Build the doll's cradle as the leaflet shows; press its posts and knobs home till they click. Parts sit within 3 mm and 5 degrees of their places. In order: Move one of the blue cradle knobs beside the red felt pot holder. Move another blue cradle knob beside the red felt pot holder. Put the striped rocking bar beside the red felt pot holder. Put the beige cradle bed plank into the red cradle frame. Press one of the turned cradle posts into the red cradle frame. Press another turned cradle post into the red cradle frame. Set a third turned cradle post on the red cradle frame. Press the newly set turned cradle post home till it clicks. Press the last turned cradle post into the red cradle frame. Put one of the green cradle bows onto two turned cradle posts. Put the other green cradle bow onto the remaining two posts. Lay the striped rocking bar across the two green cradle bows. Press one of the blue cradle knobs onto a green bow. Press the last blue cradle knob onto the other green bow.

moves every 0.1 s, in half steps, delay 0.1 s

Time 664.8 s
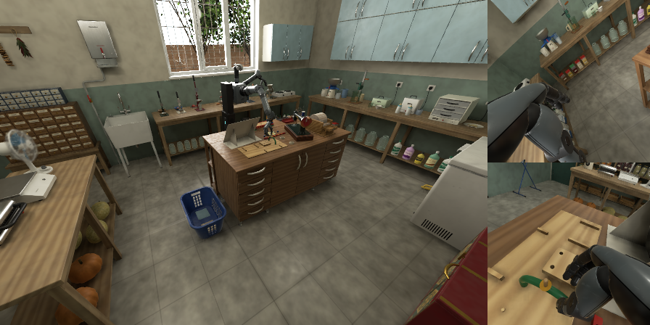C532 R569699718532593479418516446031t517523623i526571625m506570624r487540566e544594803 L577620999499600500414499449096t517513622i529394623m506393625r482393621e483621999

R509524493
R505520495e501524496
R502512498
hold
hold
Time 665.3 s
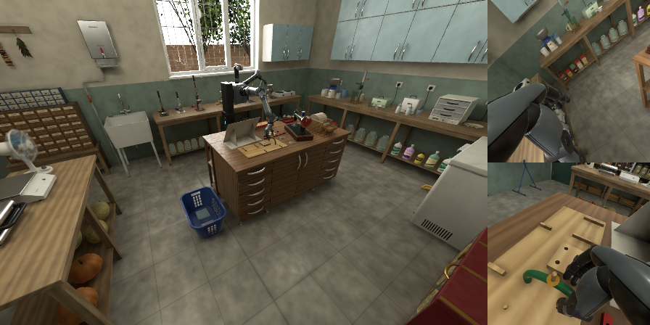C532 R571705716531593479417515446031t517523623i526571625m506570624r487540566e546601803 L577620999499600500414499449096t517513622i529394623m506393625r482393621e483621999

hold
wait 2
R500498500
R500498498
hold
hold
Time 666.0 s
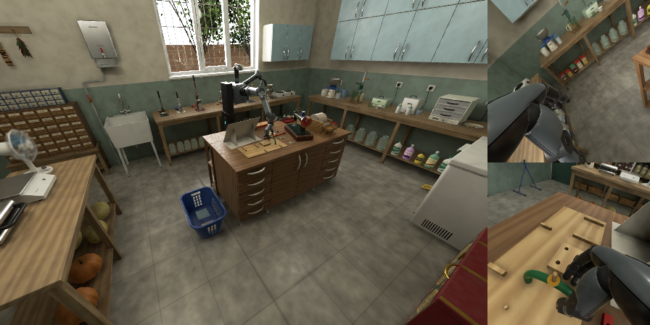C532 R571705716531593479417515446031t517523623i526571625m506570624r487540566e546601803 L577620999499600500414499449096t517513622i529394623m506393625r482393621e483621999

hold
Rt500504500i500495500m500495500
hold
Rt500504500i500495500m500495500
Rt500504500i500495500m500495500
Ri500495500m500495500
Rt500503500i500495500m500495500
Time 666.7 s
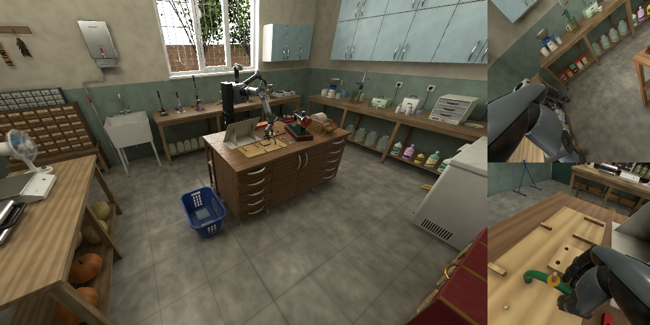C532 R571705716531593479417516446020t517528623i525564625m506564624r487540566e546601803 L577620999499600500414499449096t517513622i529394623m506393625r482393621e483621999

Rt500504500i500495500m500495500
Rt500504500i500495500m500495500
Rt500499500m500499500
Rt501507498i500497498m500497498
Rt502515495i500494497m500494496r500500498
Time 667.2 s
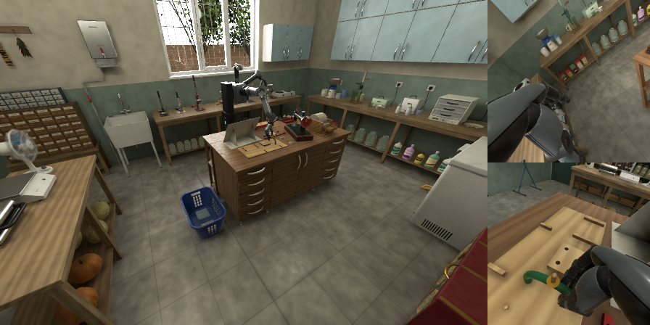C532 R571705716531593479417515446012t517530624i525559625m506559625r487540566e546601803 L577620999499600500414499449096t517513622i529394623m506393625r482393621e483621999

Rt502521493i499492497m500492496r500500497
hold
Ri499491497r500500497
Rt502518494m500491496r500500497
hold
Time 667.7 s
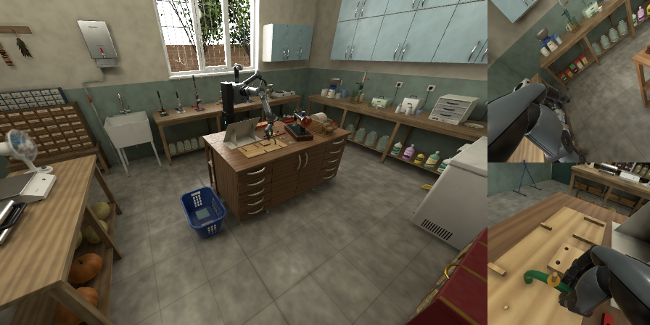C532 R571705716531593479417515446010t517532623i525558625m506558624r487540563e546601803 L577620999499600500414499449096t517513622i529394623m506393625r482393621e483621999

Rr500500497
R500488502
R500470502
R501458520r500501498
R501454554
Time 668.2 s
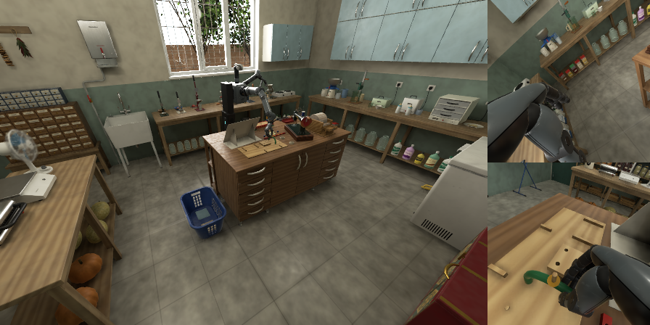C532 R572702716531593479417515446010t517532623i525558624m506558624r487540559e545599803 L577620999499600500414499449096t517513622i529394623m506393625r482393621e483621999

R501456583
R501458597502500500500r500501499
R504460604
R504460606
R504462606
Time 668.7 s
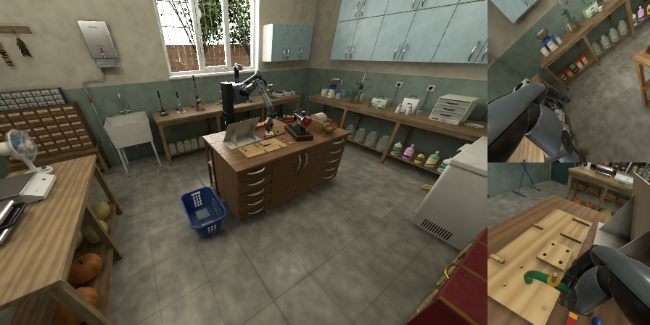C532 R572691737532592479418516446010t517532623i525558624m506558624r487542557e536578806 L577620999499600500414499449096t517513622i529394623m506393625r482393621e483621999

R504462606
R502462605
R502462605
R502462605e471464522
R502462605e470470520
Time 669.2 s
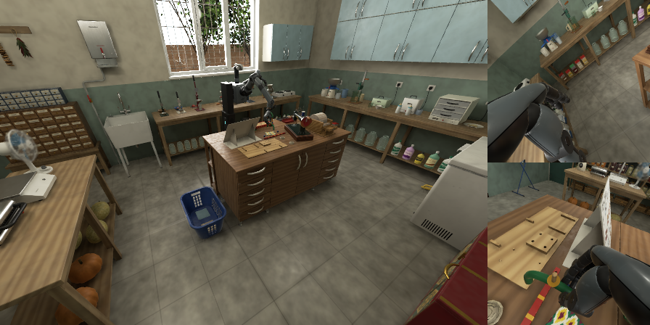C532 R572680764532592479418516446010t517532623i525558624m506558624r487542557e528564812 L577620999499600500414499449096t517513622i529394623m506393625r482393621e483621999

R502462605e475474522
R502464605502500502500e479476521
R502464607e480482515
R502462607e472496500
R502462603e472510488
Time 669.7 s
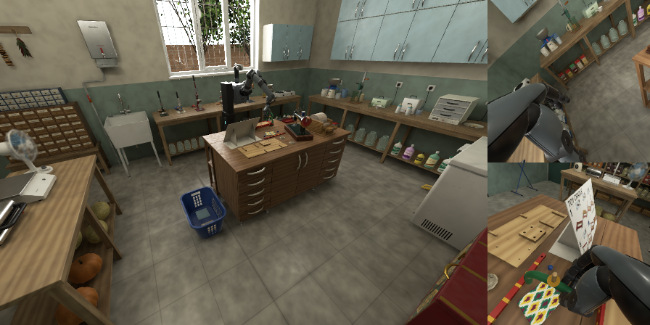C532 R572671789532592479418516446010t517532623i525558624m506558624r487542557e521556818 L577620999499600500414499449096t517513622i529394623m506393625r482393621e483621999

R501464601e484510488
R500468593e496514486
R501474581e503522479
R502478562500500502500e508520481
R502484544e511512490
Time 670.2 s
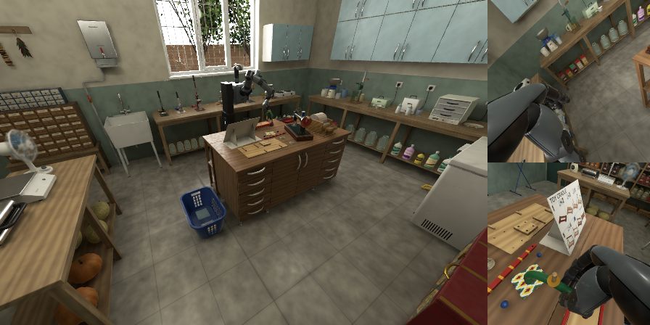C532 R573660817532592479418516446010t517532623i525558624m506558624r487542557e517559814 L577620999499600500414499449096t517513622i529394623m506393625r482393621e483621999

R499492526
R500496512
hold
hold
hold
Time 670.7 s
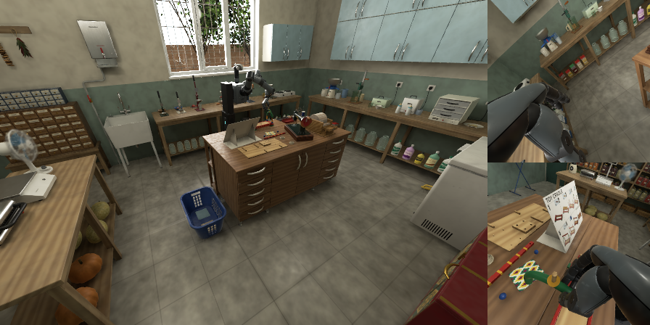C532 R573658824531593479417516446010t517532623i525558624m506558624r487542557e518561813 L577620999499600500414499449096t517513622i529394623m506393625r482393621e483621999

B497500500
B488500500
B475500500
B462500500
B451500500
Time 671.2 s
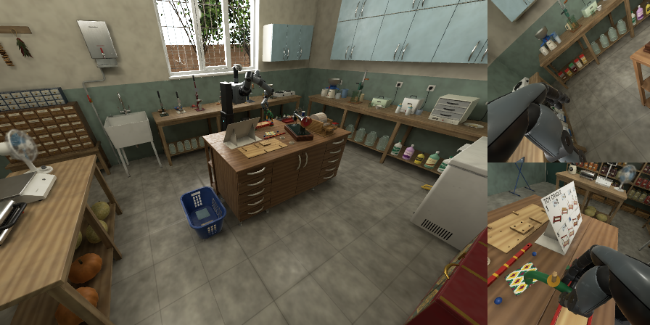C532 R568658821531593479417515446010t517532623i525558624m506558624r487542557e514561810 L572621999499600499414499449096t517513622i529394623m506393625r482393621e478621999

B443500499
B438500499
B437500499
B439500500
B444500500
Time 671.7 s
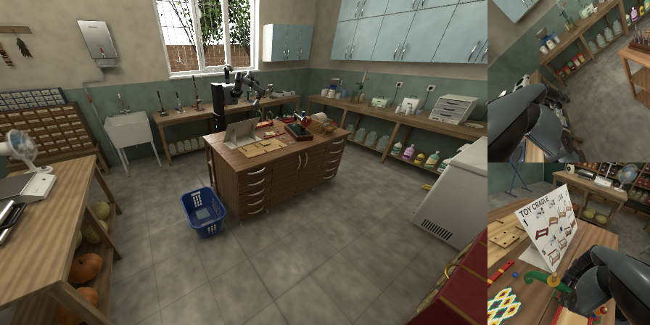C532 R539658804531593479417516446010t517532623i525558625m506558624r487542557e487561795 L544620999499600500414499450096t517513622i529394623m506393625r482393621e452621999

B452500500
B463500500
B475500500
B488500500
hold
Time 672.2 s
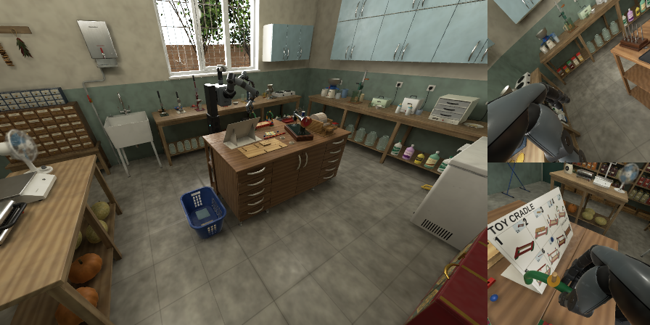C532 R520657793532593479417516446010t517532623i525558625m506558624r487542557e467561783 L525620989500600500414500450096t517513622i529394623m506393625r482393621e432621999

hold
hold
hold
hold
R498504514
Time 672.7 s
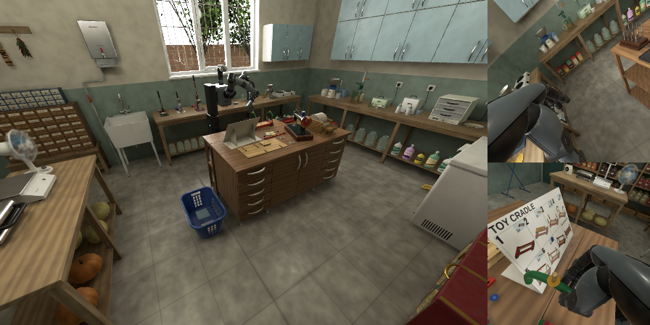C532 R521658794531593479417516446010t517532623i525558625m506558624r487542557e467561783 L526620989499600500414499450096t517513622i529394623m506393625r482393621e432621999

R500510532t503518494i499490496m500492497r500501500
R499518553
R499522567
R498526575498500498500
R496526575
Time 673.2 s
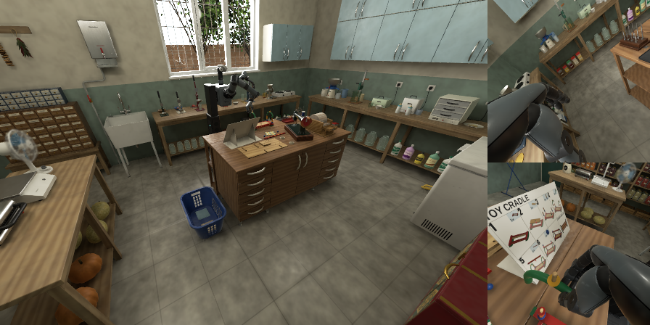C532 R521662806531592479417516446010t517532623i524558624m506558624r486543557e475565781 L526620989499600500414499450096t517513622i529394623m506393625r482393621e432621999

R497526567
R499526553
R500526530
R500524512
R498514502
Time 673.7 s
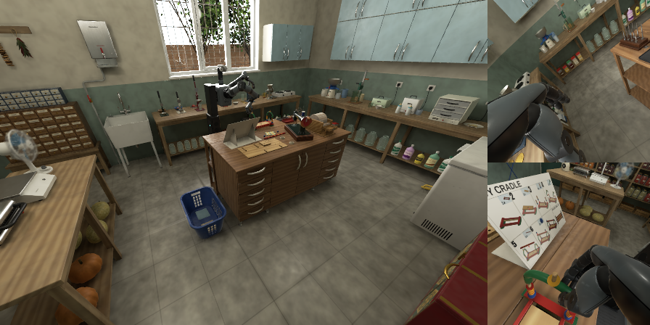C532 R520669820532592478417516446010t517532623i524558624m506558624r486543557e493580779 L526620989499600500414499450096t517513622i529394623m506393625r482393621e432621999

hold
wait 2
R500500500
R502502500
R502506500500498502500
R502508502
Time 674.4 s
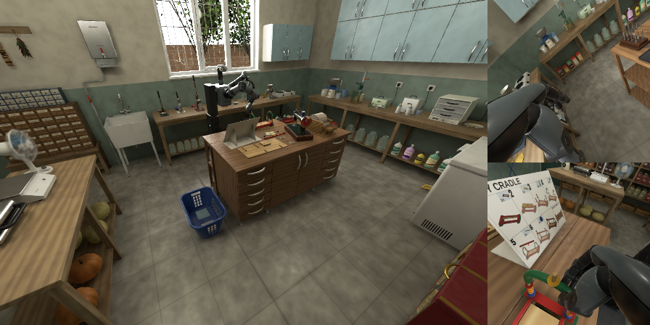C532 R520670820532592478417516446010t517532623i524558624m506558624r486543557e494582779 L526620989499600500414499450096t517513622i529394623m506393625r482393621e432621999

R500506502
R500506500
R500508500
R500508500
R500508500
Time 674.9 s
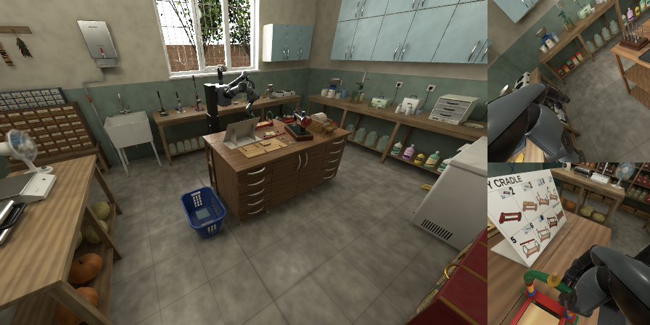C532 R520672820531592478418515445010t517532623i524558624m506558624r486543557e496584779 L526620989499600500414499450096t517513622i529394623m506393625r482393621e432621999

R500508500
R500508500
R500508500
R500508500
hold
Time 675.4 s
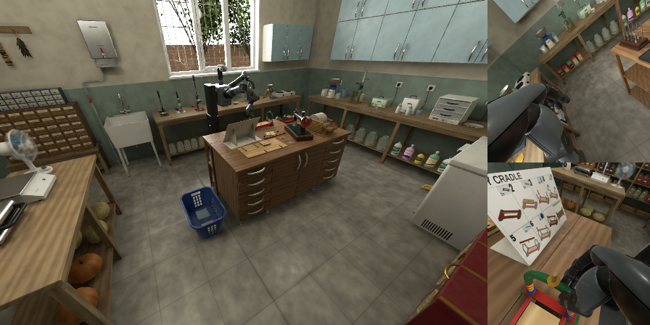C532 R520675820531592478418515445010t517532623i524558624m506558624r486543557e497586779 L526620989499600500414499450096t517513622i529394623m506393625r482393621e432621999

R498502500
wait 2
Rt501514496i500493498m500494497
Rt500505499i500498499m500498499
Rt500499500i500501500m500501500
Rt500499500i500501500m500501500
Rt500498500i500502500m500502500
Rt500498500i500502500m500502500
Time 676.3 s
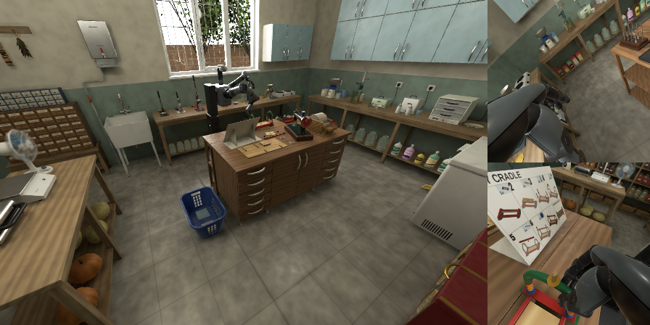C532 R520675820531592478418515445013t517530623i525559624m506559625r486543557e497586779 L526620989499600500414499450096t517513622i529394623m506393625r482393621e432621999

Rt500495500i501507500m500507500r500499502
Rt500491500i501511500m500512500r500499505
Rt500494500m500510500r500499505
Rr500499506
Rr500499505
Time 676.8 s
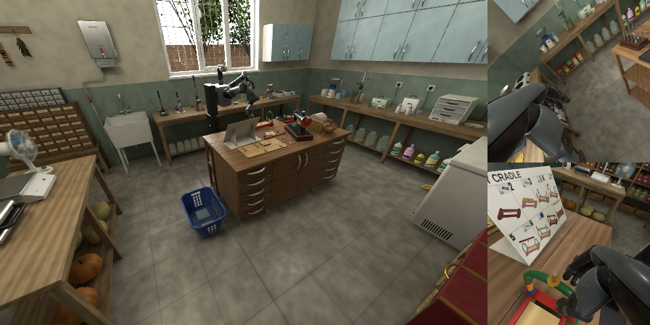C532 R520675820531592478418515445032t517522623i526570624m506570625r487541561e497586779 L526620989499600500414499450096t517513622i529394623m506393625r482393621e432621999

Ri500501500r500499504
hold
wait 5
R500498500
R498482500
R496462503
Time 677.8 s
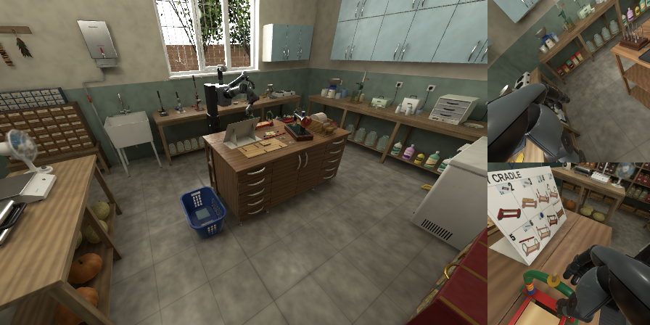C532 R520675820531592478418515445034t517521623i526572625m506572625r487540566e497586779 L526620989499600500414499450096t517513622i529394623m506393625r482393621e432621999

R496438503500498500500
R498420500498496502500
R509418489499488504500
R527428474499478506500e450460501
R543464458499472508500
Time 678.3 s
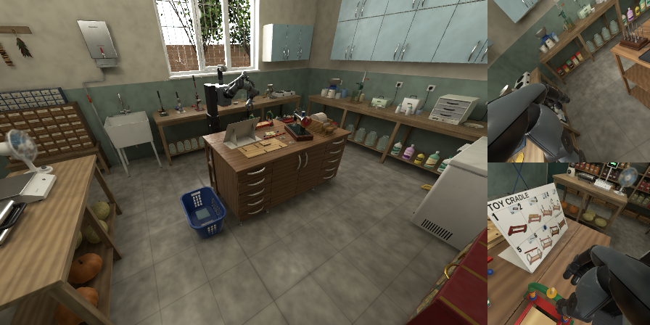C532 R521658820531593479420514441034t517521623i526572624m506572625r487540566e488575779 L526620989499600500414499450096t517513622i529394623m506393625r482393621e432621999

R554502448497468508500
R559530444497464510500
R561542443497462510500
R561550445499464508500
R561550445499464508500
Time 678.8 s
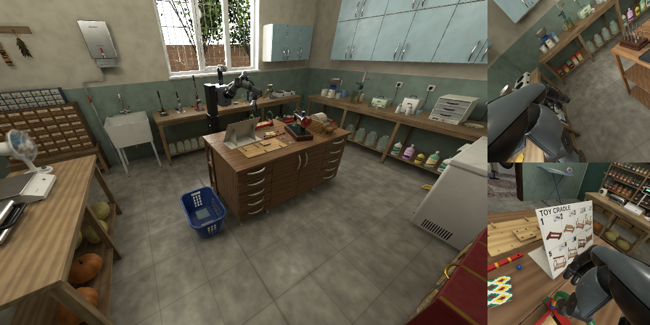C532 R536660806527596488443506418034t517521623i526572624m506572625r487540566e484572779 L526620989499600500414499450096t517513622i529394623m506393625r482393621e432621999

R561550443497464508500
R561552443497464508500
R561554443499464508500
R559552446499464508500
R559552446497464508500
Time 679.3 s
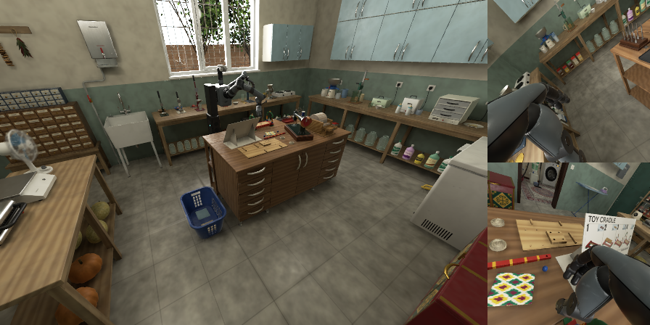C532 R551673793522597494469501405034t517521623i526572624m506572625r487540566e489576779 L526620989499600500414499450096t517513622i529394623m506393625r482393621e432621999

R561552445497464508500
R561552445499462508500
R561552443499462508500
R561552443499464508500
R561552445499464508500
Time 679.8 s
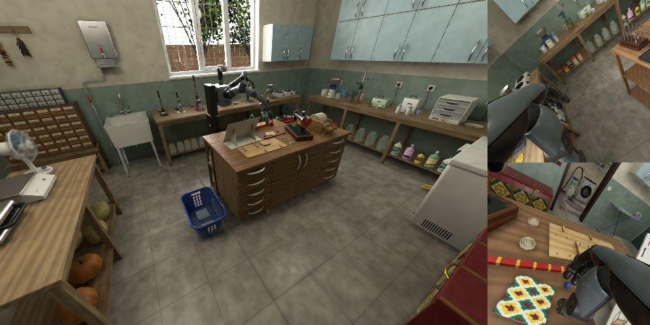C532 R569688777512599499506498400034t517521623i526572624m506572625r487540566e495585778 L526620989499600500414499450096t517513622i529394623m506393625r482393621e432621999

R561554445497464508500
R561554445497464508500
R562552447499464506500
R558548450499466506500
R547544457499472506500
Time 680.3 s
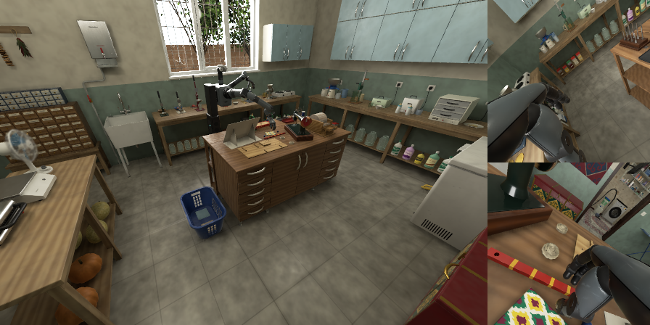C532 R585702763503600500538499408034t517521623i526572624m506572625r487540566e502599778 L526620989499600500414499450096t517513622i529394623m506393625r482393621e432621999

R538542465499478504500
R523538479498486500500
R509532493
R500520500
hold
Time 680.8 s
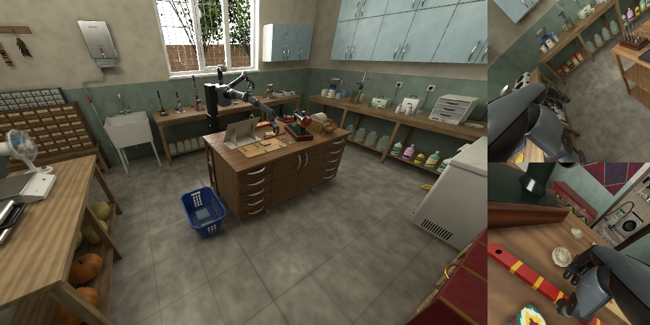C532 R592711756499600500551500414034t517521623i526572624m506572625r487540566e506611780 L526620989499600500414499450096t517513622i529394623m506393625r482393621e432621999

hold
hold
hold
hold
R496516501
R492530499500502500500
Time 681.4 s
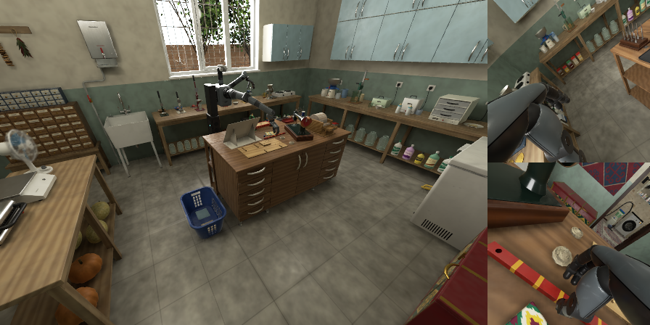C532 R592712756500600499551500414034t517521623i526572624m506572625r487540566e506612780 L526620989499600500414499450096t517513622i529394623m506393625r482393621e432621999

R492534499498502500500
R498528500
R500518502
hold
hold
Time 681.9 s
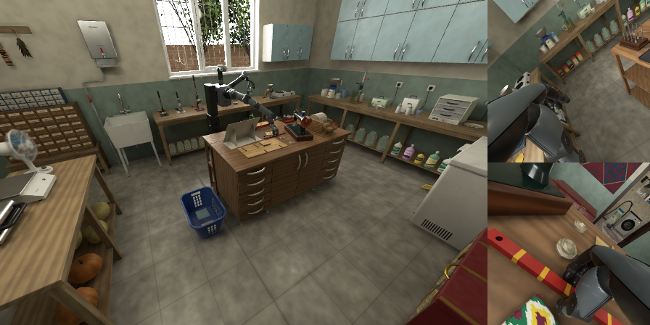C532 R591719756500600499550499413034t517521623i526572624m506572625r487540566e507616782 L526620989499600500414499450096t517513622i529394623m506393625r482393621e432621999

Rt500502500i500498500m500497500
Rt500505500i500496500m500495500
Ri500496500m500495500
Rt500504500i500496500m500495500
Rt500503500i500496500m500495500
Rt500503500i500496500m500495500
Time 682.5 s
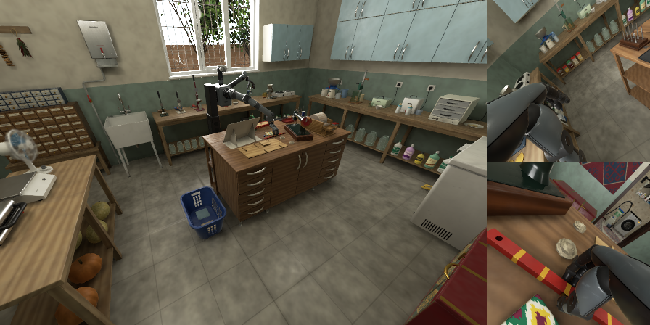C532 R590719756500600499550499413024t517526623i525568624m506567625r487540566e507616782 L526620989499600500414499450096t517513622i529394623m506393625r482393621e432621999

Rt500503500i500495500m500495500
Rt500504500i500495500m500495500
Rt500499500i500495500m500500499
Rt500501500i500499500m500498499
Rt501511497i500496498m500494497r500500499
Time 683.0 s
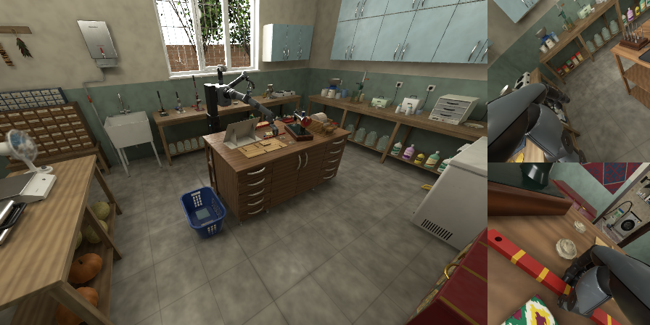C532 R591719756500600499550499413018t517527624i525561625m506562625r487540566e507616782 L526620989499600500414499450096t517513622i529394623m506393625r482393621e432621999

Rt502522493i499492497m500490496r500500497
Rt503527490i499489496m500487495
Rr500500497
Ri499488496m500487494r500500497
Rt503524491r500500497
Rr500500497
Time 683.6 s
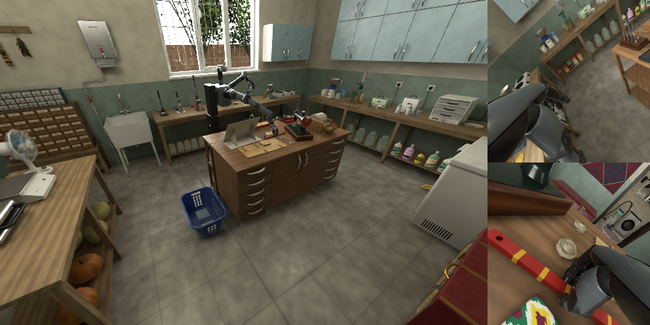C532 R590719757500600499550499413014t517530623i525561624m506561625r487540562e507616782 L526620989499600500414499450096t517513622i529394623m506393625r482393621e432621999

R500498500
R498482502r500501497
R495466507
R486452528
R477444552r500501499
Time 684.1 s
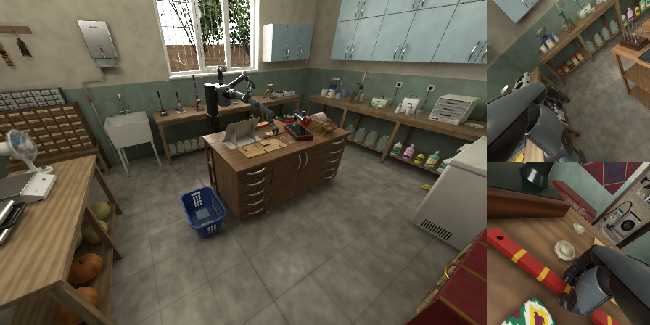C532 R590716757500600498550499413014t517530623i525561624m506561624r487541558e506613781 L526620989499600500414499450096t517513622i529394623m506393625r482393621e432621999

R471440568
R466438575
R464438577502500502500
R466438577
R466438577
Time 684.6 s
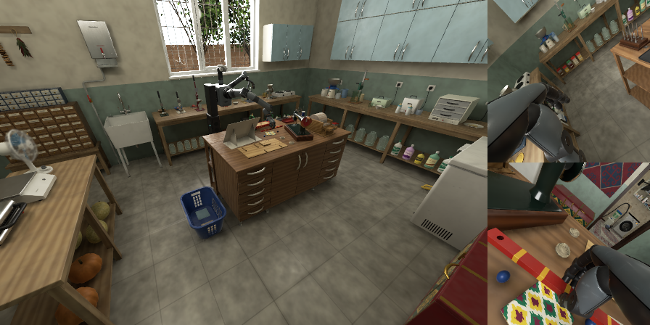C532 R582700774501600499550498413014t517530623i525561624m506561624r487542557e501596778 L526620989499600500414499450096t517513622i529394623m506393625r482393621e432621999

R464438577
R464438577
R466438577
R466438577
R466438577
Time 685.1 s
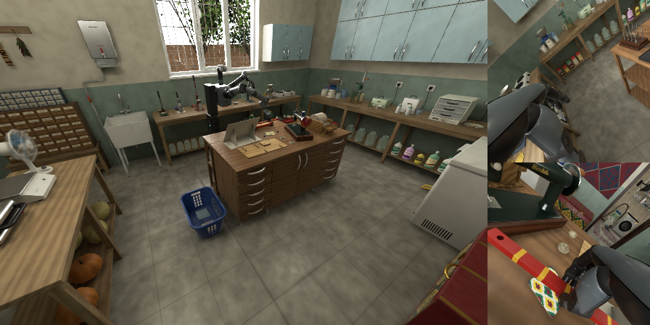C532 R573683794501600499550499413014t517530623i525561624m506561624r487542557e496585778 L526620989499600500414499450096t517513622i529394623m506393625r482393621e432621999

R466438577500498502500
R466438575
R466436577
R466438577
R466440575
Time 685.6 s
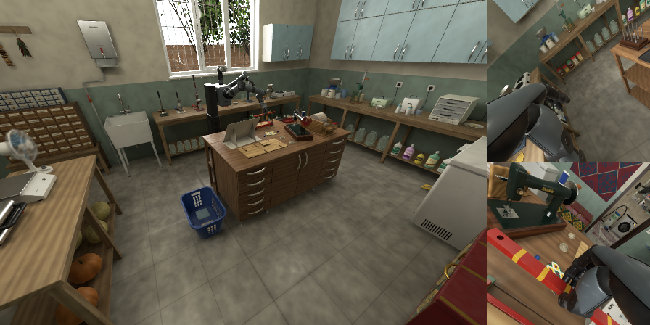C532 R564666814501600499551499414014t517530623i525561624m506561624r487542557e493580779 L526620989499600500414499450096t517513622i529394623m506393625r482393621e432621999

R469448571
R475474558
R481504543
R491522523
R497528508
